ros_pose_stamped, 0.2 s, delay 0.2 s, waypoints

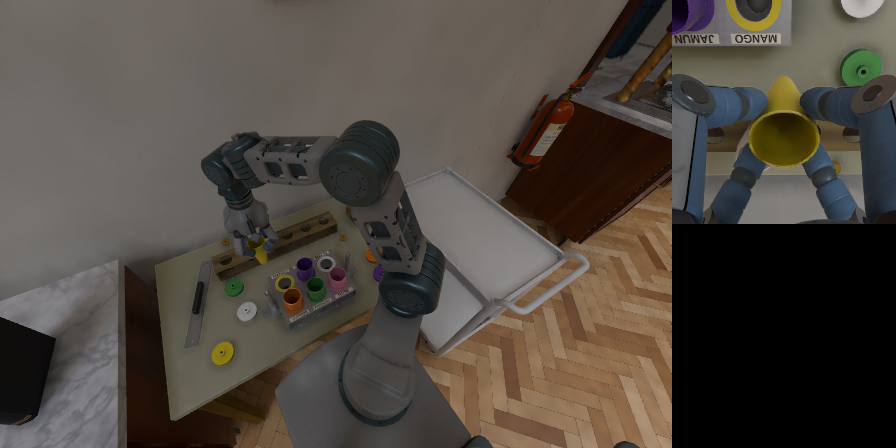R 485 106 181, 1 0 -100, 72 69 1, 38, tips 0 -29 157, 29 0 158, 0 28 158, -29 0 158. Base. Camera 8 125 752, 57 -32 -76, -49 -87 0
pose: {position: {x: 0.4848, y: 0.1063, z: 0.1805}, orientation: {x: 0.391, y: 0.920, z: 0.003, w: 0.003}}
gripper: {position: 0.0382}
thumb: {thumb_x: 0.0000, thumb_y: -0.0288, thumb_z: 0.1573}
index: {index_x: 0.0286, index_y: 0.0000, index_z: 0.1576}
middle: {middle_x: 0.0000, middle_y: 0.0284, middle_z: 0.1580}
ring: {ring_x: -0.0286, ring_y: 0.0000, ring_z: 0.1576}
base: {forward: 0.0000, left: 0.0000, turn_left: 0.000}

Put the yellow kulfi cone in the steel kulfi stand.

pose: {position: {x: 0.4099, y: 0.0781, z: 0.1654}, orientation: {x: 0.392, y: 0.920, z: 0.001, w: 0.002}}
gripper: {position: 0.0238}
thumb: {thumb_x: 0.0000, thumb_y: -0.0238, thumb_z: 0.1556}
index: {index_x: 0.0191, index_y: 0.0000, index_z: 0.1539}
middle: {middle_x: 0.0000, middle_y: 0.0175, middle_z: 0.1537}
ring: {ring_x: -0.0187, ring_y: 0.0000, ring_z: 0.1539}
